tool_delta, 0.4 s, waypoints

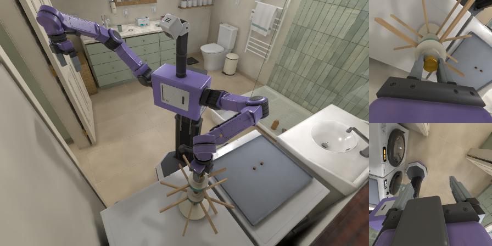R -542 442 824, 0 100 0, -89 0 46, 94. L 91 702 394, 1 100 0, 63 0 77, 35. Base. Camera 1022, 3 70 71, 100 -4 0

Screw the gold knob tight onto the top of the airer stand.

R499500500500500500500 L500501500500500523491 B500500500
